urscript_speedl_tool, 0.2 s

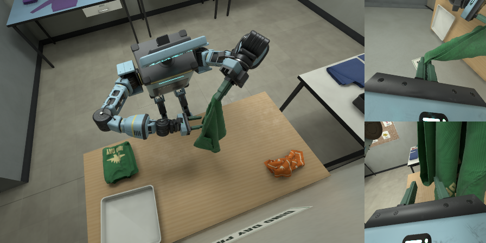R 42 794 439, 95 21 24, 24 1 -97, 44. L 94 488 368, -59 50 -64, 55 82 14, 3. Base. Camera 1131, -6 87 49, 100 7 0

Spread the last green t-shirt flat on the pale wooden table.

speedl(in_tool([0.000, 0.000, 0.000, 0.00, 0.00, 0.00]), a=5) # right
rq_move(153) # right
speedl(in_tool([0.000, 0.000, 0.000, 0.00, 0.00, 0.00]), a=5) # left
rq_move(255) # left
set_base([0.000, 0.000, 0.00])
